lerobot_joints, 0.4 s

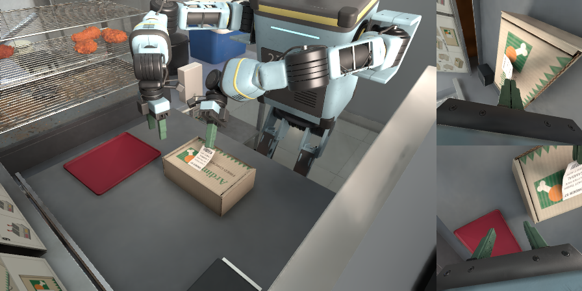R joints 113 30 -106 79 -82 78 -123, 566 -192 136, 0 0 -100, 18 98 0, 60. L joints 109 -12 -115 87 -125 101 23, 491 -37 119, 67 41 -62, -68 0 -74, 0. Torso joints 476. Base. Camera 979 409 630, -60 -51 -61, -66 75 3
{"right_j1.pos": 113.2, "right_j2.pos": 29.9, "right_j3.pos": -106.1, "right_j4.pos": 78.5, "right_j5.pos": -82.1, "right_j6.pos": 78.3, "right_j7.pos": -122.7, "right_grip.pos": 54, "left_j1.pos": 109.0, "left_j2.pos": -11.6, "left_j3.pos": -114.8, "left_j4.pos": 86.9, "left_j5.pos": -125.1, "left_j6.pos": 100.6, "left_j7.pos": 23.4, "left_grip.pos": 0, "t1.pos": 476.4, "forward.pos": 0.0, "left.pos": 0.0, "turn_left.pos": 0.0}

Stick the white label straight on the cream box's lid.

{"right_j1.pos": 113.1, "right_j2.pos": 29.9, "right_j3.pos": -106.1, "right_j4.pos": 78.5, "right_j5.pos": -82.1, "right_j6.pos": 78.3, "right_j7.pos": -122.7, "right_grip.pos": 54, "left_j1.pos": 107.2, "left_j2.pos": -12.2, "left_j3.pos": -116.2, "left_j4.pos": 86.4, "left_j5.pos": -126.2, "left_j6.pos": 100.0, "left_j7.pos": 24.7, "left_grip.pos": 0, "t1.pos": 476.4, "forward.pos": 0.0, "left.pos": 0.0, "turn_left.pos": 0.0}
